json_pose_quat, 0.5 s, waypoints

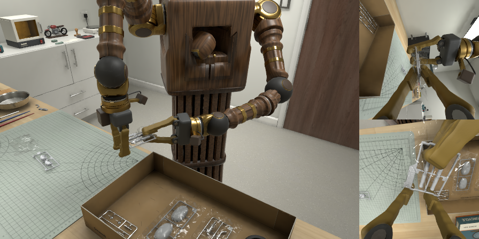R 476 -331 138, 1 0 -100, 91 41 1, 24. L 447 -260 153, 12 -99 0, 12 2 99, 5. Camera 1052 -271 538, -86 15 -49, 17 99 0
{"right": {"position": [0.476, -0.331, 0.138], "rotation": [0.004, 0.542, 0.840, 0.001], "gripper": 0.024}, "left": {"position": [0.447, -0.260, 0.153], "rotation": [0.708, 0.701, 0.085, -0.002], "gripper": 0.005}}

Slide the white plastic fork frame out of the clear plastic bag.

{"right": {"position": [0.471, -0.319, 0.138], "rotation": [0.003, 0.543, 0.840, 0.002]}, "left": {"position": [0.447, -0.262, 0.153], "gripper": 0.003}}
